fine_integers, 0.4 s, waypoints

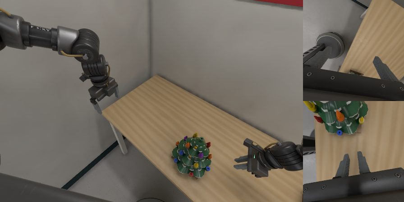R 398 -338 167, 10 32 -94, 95 -30 0, 22. L 501 299 338, 0 0 -100, 94 -34 0, 110. Base. Camera 128 15 813, 66 13 -74, 19 -98 0
39824,-33848,16694,-23490,-17173,-4108,2181,50083,29935,33778,25724,18000,-23,11000,0,0,0

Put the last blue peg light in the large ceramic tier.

37190,-44566,14173,-24198,-16305,-4228,2181,50104,30002,33755,25723,18001,-22,11000,8,-4,0
